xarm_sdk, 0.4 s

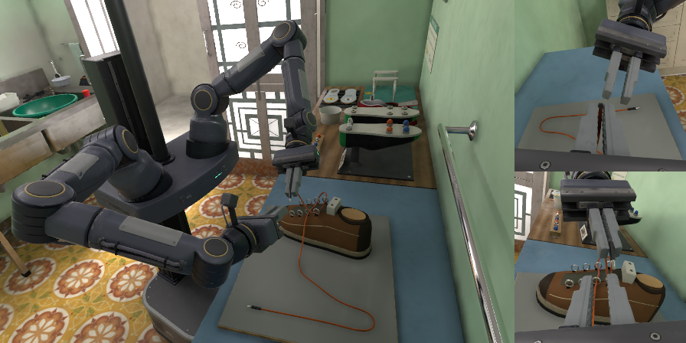R 540 -107 201, -2 98 -20, 93 10 36, 14. L 541 -46 220, 36 -87 -34, -93 -29 -24, 5. Base. Camera 877 -568 672, -54 65 -53, 80 58 -11
right.set_servo_cartesian([540.5, -107.0, 201.4, 119.5, -65.6, 154.1])
right.set_gripper_position(110)
left.set_servo_cartesian([541.4, -46.3, 220.3, -145.0, -65.3, -105.4])
left.set_gripper_position(39)
base.move(0.0, 0.0, 0.0)

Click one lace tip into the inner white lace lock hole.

right.set_servo_cartesian([548.3, -102.8, 194.3, 125.1, -67.7, 143.9])
left.set_servo_cartesian([555.3, -29.1, 217.1, -166.3, -60.2, -72.8])
left.set_gripper_position(2)
base.move(0.0, 0.2, 0.0)
